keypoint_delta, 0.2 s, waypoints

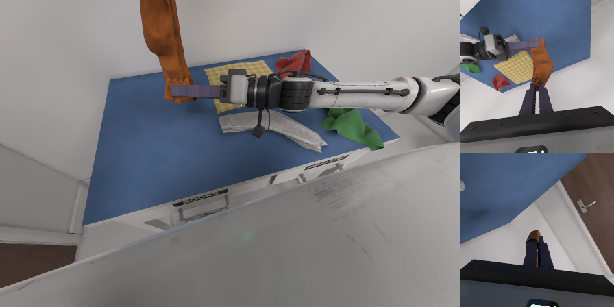R -122 235 318, -98 10 17, -20 -66 -73, 4. L -104 41 330, 4 82 57, -100 0 8, 8. Base. Head -19 58. Camera 1138, 0 85 53, 100 0 0

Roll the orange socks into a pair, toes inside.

R499500497503507505501495505 L502503499506500500497500500 B500500500
